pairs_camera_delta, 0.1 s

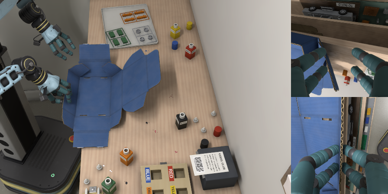R -310 2 1352, 55 51 67, -83 40 38, 0, tips 18 -6 131, 19 9 131, -19 8 133, -19 -8 132. L -335 -197 1480, 61 66 44, 1 -56 83, 41, tips 19 28 131, 19 -30 131, -19 -29 131, -19 29 131. Base. Camera 1903, 0 -64 -77

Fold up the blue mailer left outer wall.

R: position x=-6 y=-6 z=-8 rotation rx=+0.1 ry=-0.1 rz=+0.1 grip=+8 thumb thumb_x=+0 thumb_y=-8 thumb_z=+0 index index_x=+0 index_y=+7 index_z=+0 middle middle_x=+0 middle_y=+7 middle_z=-1 ring ring_x=+0 ring_y=-7 ring_z=+0 | L: position x=-1 y=+7 z=-16 rotation rx=+9.5 ry=+5.3 rz=+7.1 grip=-8 thumb thumb_x=+0 thumb_y=-4 thumb_z=+0 index index_x=+0 index_y=+4 index_z=+0 middle middle_x=+0 middle_y=+5 middle_z=+0 ring ring_x=+0 ring_y=-4 ring_z=+0 | base forward=+0 left=+0 turn_left=+0.0
